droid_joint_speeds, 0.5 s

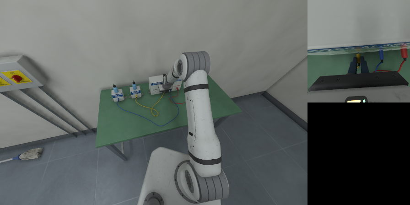R joints -23 47 95 5 14 -12, 668 267 49, 36 18 -92, 50 -86 3, 10. Torso joints 531. Base. Head 16 52. Camera -5 170 736, 60 17 -78, 28 -96 0

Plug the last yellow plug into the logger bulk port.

[-0.01, 0.05, -0.10, -0.04, 0.06, 0.05, 1.00, 0.000, 0.000, 0.000, 0.000, 0.00, 0.00]
